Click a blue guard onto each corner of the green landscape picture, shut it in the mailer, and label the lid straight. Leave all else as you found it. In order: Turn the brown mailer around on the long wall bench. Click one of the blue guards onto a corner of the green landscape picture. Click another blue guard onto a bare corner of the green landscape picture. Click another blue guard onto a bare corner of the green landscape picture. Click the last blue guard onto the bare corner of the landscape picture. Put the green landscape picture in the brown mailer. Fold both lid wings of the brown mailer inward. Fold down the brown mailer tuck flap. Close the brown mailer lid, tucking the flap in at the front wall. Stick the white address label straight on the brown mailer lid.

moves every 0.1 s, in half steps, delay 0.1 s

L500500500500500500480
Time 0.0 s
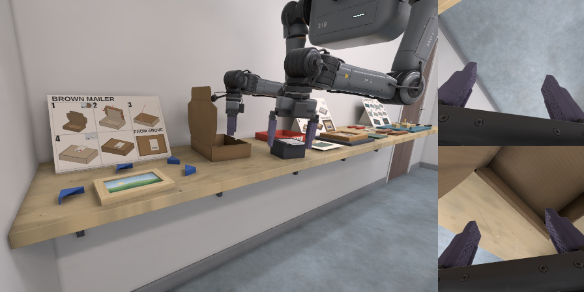C513 R517542476498600499517502598094e594497526 L551537397495600505600505495094e639495419

L519502484493526503500
L546506459481564506500
L565510444475586507500
L566508439473594503500
L566508439470594501500
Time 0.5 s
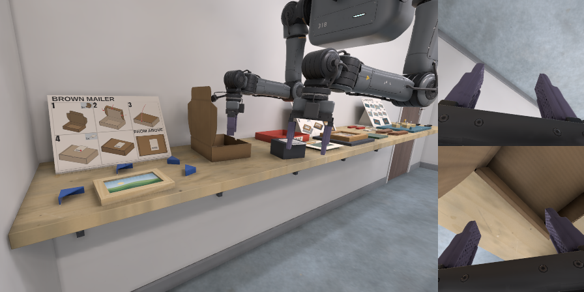C513 R517542476498600498517502598094e594497526 L562538387491599494584504447074e650497418

L566508439470592498500
L568508440469592492500
L565506441465590490500
L565506441463588486500
L566508439464588481500
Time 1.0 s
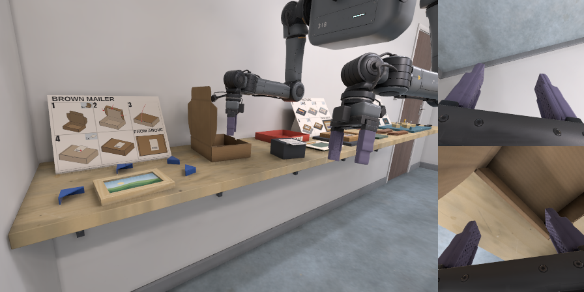C513 R517542476498600498518502598094e594497526 L580540371483595474511476404074e672495413

L565506441464586479500
L564506442462582478500e593418377
L565506441460580474500e584404383
L566506442459580471500e569398401
L564506445457580467500e546390402
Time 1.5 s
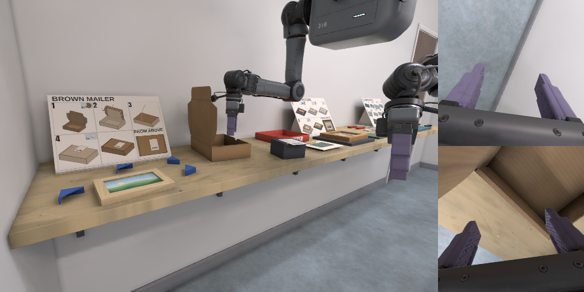C513 R517542476498600498517502598094e594497526 L598542354476587457433453442074e697477385

L564504442455578463500e520384396
L566504439455574460500e504394412
L564504442455570460500e498420442
L560504447455564460500e499446467
L555504451458558460500
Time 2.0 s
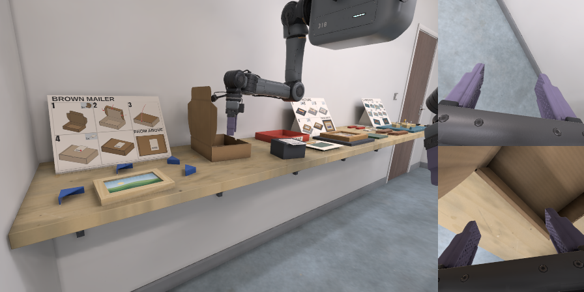C513 R517542476498600498518502598094e594497526 L616543339469575442405477521074e703449361

L541502463468542469500
L519500484485520487500
hold
hold
hold
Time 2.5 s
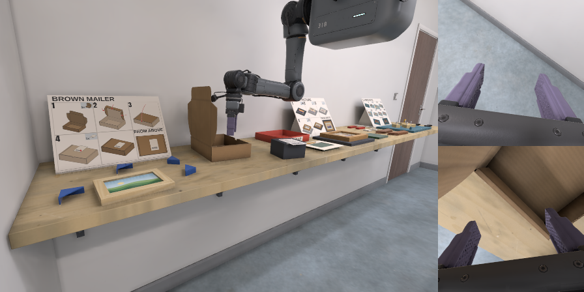C513 R517542476498600498518502598094e594497526 L623544332466569437412500547074e703443358

hold
hold
B501501496
B502502489
B503503481
B505505473
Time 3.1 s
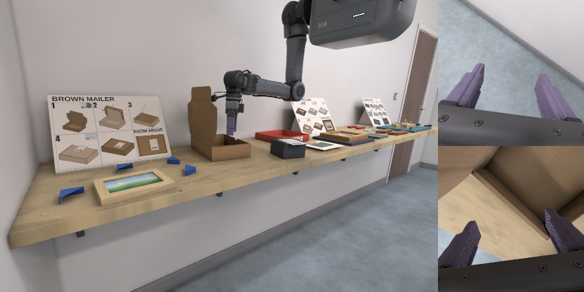C513 R517542478498600499520502598094e595497526 L619544332465569437413500549074e701443357

B507506466
L499500497 B508507459
B509508452
B510509446
B511510441
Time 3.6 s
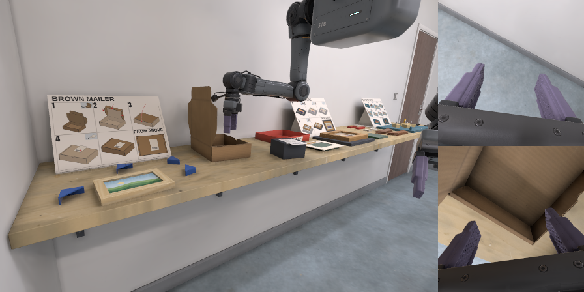C513 R516542491497600499535502594094e600497526 L595544330455569444421500562074e682443343

B512511436
B513512431
B514512427
B515512424
B516513422
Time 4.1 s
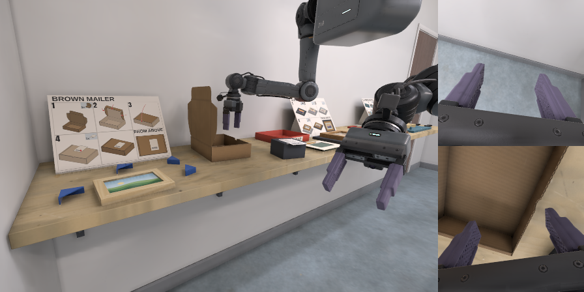C513 R520542511497600499558502581094e610497523 L554544336442569457440500580074e642443327

B516513420
B516513419
B515514419
B515514420
B515513422
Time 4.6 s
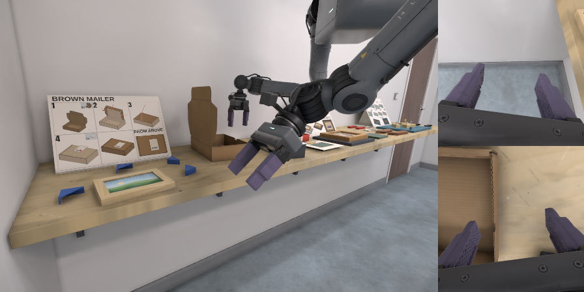C513 R531542534497600500580502559094e620497518 L509544357432569477468500595074e590443320

B515512424
B515512427
B514512430
B512511434
B511510439
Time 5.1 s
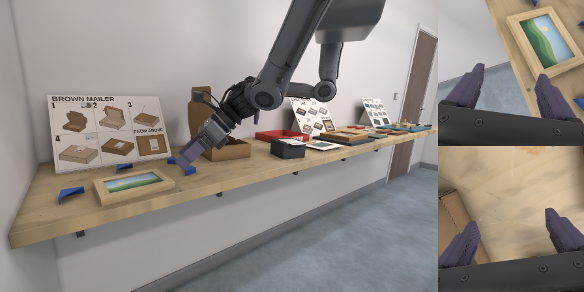C513 R546542551497600501594502534094e627497510 L475544387428569497496500600074e542443329

B511509445
B510508451
B508507458
B506506464
B505505471
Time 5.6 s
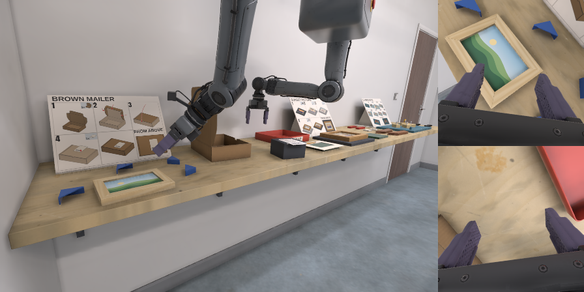C513 R559542559498600502599502516094e631497503 L458544412429569511515500599074e511443344

B504504479
B502503487
hold
hold
hold
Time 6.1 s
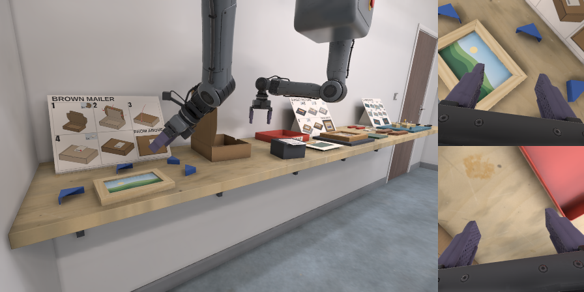C513 R564542561498600502599502510094e632497500 L454544420430569515521500598074e501443350

hold
hold
R506496459518476519460
R511490417533452538460
R514488399533448538460
R502482412530452538500e660452506
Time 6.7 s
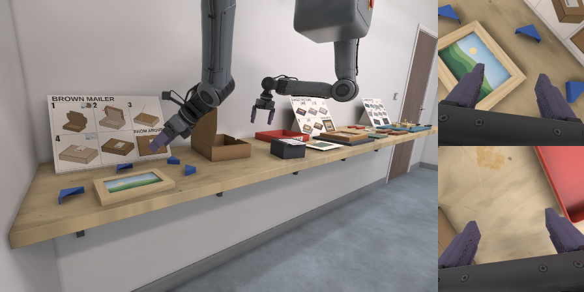C513 R565541552483598512595513528094e646495492 L454544420430569515521499598074e501443350

R486480412528450539467e649442556
R471482393528444539500e612444570
R448486396530438538500e558466556
R410492426531434536500e497502551
R382502464530432532500e449526568
